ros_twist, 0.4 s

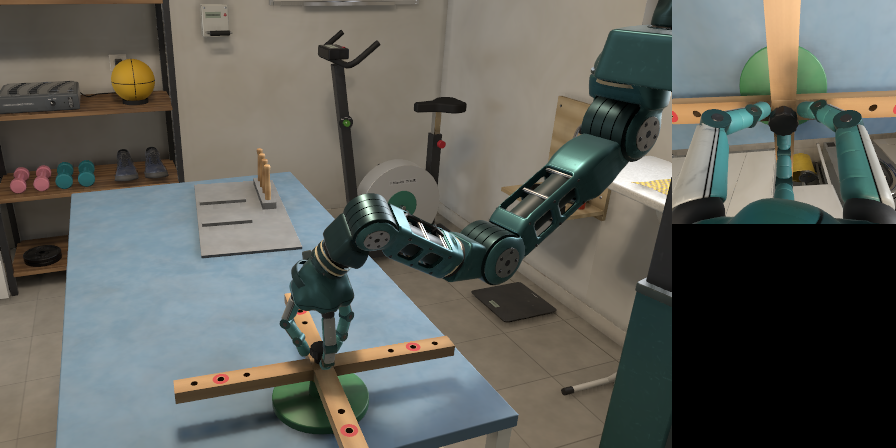R 175 578 102, 0 0 -100, -78 -63 0, 37, tips 0 -27 152, 23 13 153, -22 13 153. Base. Camera -493 1038 673, 74 -54 -40, -58 -81 2

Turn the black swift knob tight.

twist: {linear: {x: 0.002, y: 0.000, z: 0.001}, angular: {x: 0.01, y: 0.00, z: 0.77}}
gripper: {position: 0.016}
thumb: {thumb_x: 0.000, thumb_y: 0.015, thumb_z: -0.002}
index: {index_x: -0.016, index_y: -0.010, index_z: -0.003}
middle: {middle_x: 0.017, middle_y: -0.011, middle_z: -0.003}
cmd_vel: {linear: {x: 0.000, y: 0.000}, angular: {z: 0.000}}
